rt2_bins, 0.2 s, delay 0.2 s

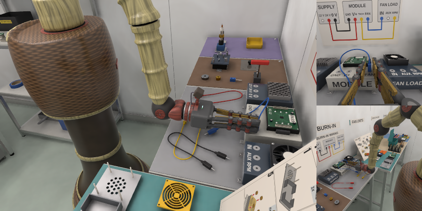R 628 -432 77, 92 -39 -6, -39 -92 1, 21. Base. Camera 350 -932 541, 1 81 -58, 99 -8 -10

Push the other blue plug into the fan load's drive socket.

0 115 134 129 134 134 126 215 128 128 128
